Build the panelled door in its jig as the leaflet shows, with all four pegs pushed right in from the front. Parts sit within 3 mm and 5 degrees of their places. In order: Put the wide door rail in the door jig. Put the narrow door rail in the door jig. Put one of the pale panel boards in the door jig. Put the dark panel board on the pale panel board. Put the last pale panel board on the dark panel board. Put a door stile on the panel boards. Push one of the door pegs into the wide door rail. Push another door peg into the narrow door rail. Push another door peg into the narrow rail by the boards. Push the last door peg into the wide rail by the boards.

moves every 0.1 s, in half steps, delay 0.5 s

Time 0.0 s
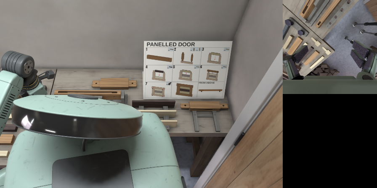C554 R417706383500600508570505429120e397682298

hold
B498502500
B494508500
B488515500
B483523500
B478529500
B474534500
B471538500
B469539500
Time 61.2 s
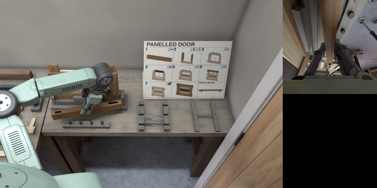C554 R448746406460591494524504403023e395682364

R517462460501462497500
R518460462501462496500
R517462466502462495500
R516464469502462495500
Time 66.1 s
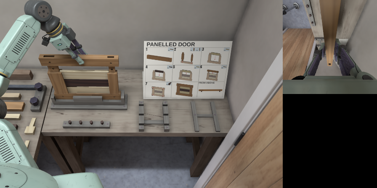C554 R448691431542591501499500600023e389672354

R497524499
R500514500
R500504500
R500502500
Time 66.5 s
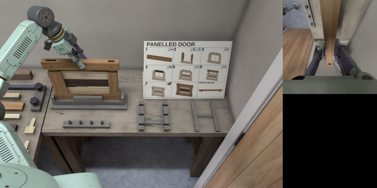C554 R448698431541591501499500600023e387674354

hold
hold
R500502500500500500510
R500502500500500500508
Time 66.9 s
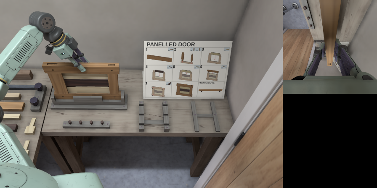C554 R448702431542591501499500600023e385677354

hold
hold
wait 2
R500494500500500500512
R500484500
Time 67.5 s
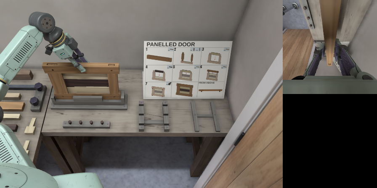C554 R448702431542591501499500600027e384677354

R502468499
R500452500
R500452500
R500464500
R500480500
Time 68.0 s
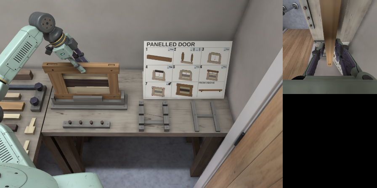C554 R448702431542591501499500600032e384677354

hold
hold
hold
B496500500
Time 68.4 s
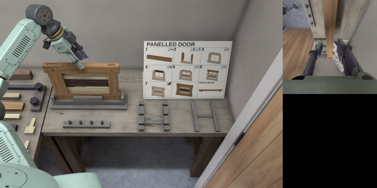C554 R448694431542591501499500600043e388673354

B484502500
B468506500
B455508500
B450509500
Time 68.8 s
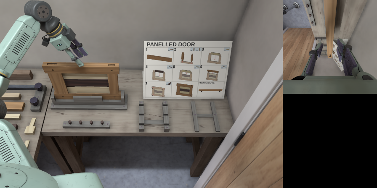C554 R448691431542591501499500600043e389672354

B455508500
B466506499
B484503500
hold
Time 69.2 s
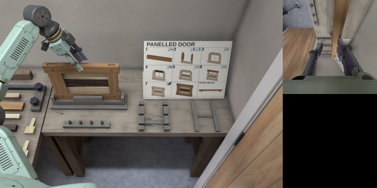C554 R448691422542591500499500600043e389672348

hold
hold
hold
hold
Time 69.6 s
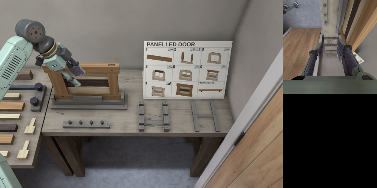C554 R448691404542591501499499600043e389672329

hold
hold
hold
R497508499501506502488
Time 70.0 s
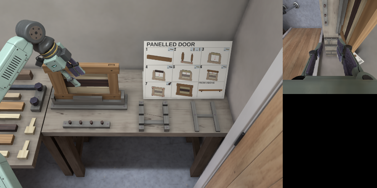C554 R448691405542591501499500600043e389672328

R493518498503512503500
R487534494506522504500
R482544492506530506500
R480550492507534508500
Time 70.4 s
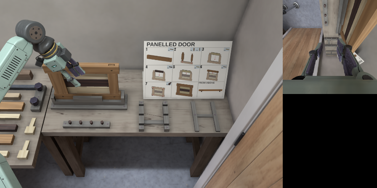C554 R448691405542591501499500600043e389672328

R480554492507536508500
R479554490507536508500
R479552490507536508500
R479552490507536508500
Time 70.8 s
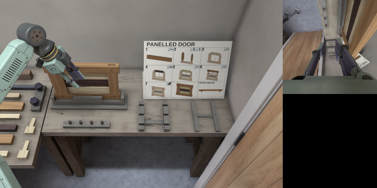C554 R446696404540592498511497599031e388674328

R481554490507536508500
R481554490507536508500
R482552492507534508500
R483552494507534508500
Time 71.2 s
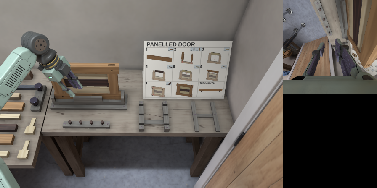C554 R442707402533594494537493593031e385679329

R483554494507536508500
R483552494507536508500
R483550494507536508500
R483550495507536508500
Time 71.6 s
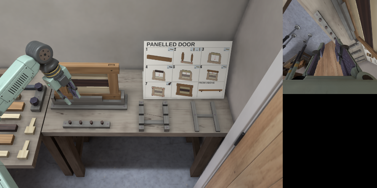C554 R438719400526596491561491579031e382685329

R485550499507536508500
R485552499507536508500
R485550499507536508500
R487550498507536508500
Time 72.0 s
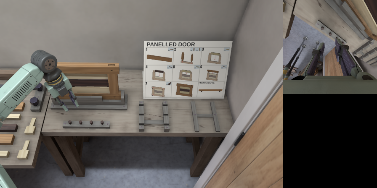C554 R434730398518598491580491559031e379690328

R487550500506534506500
R490546502506532506500
R492544501506532506500
R496532501505524507500
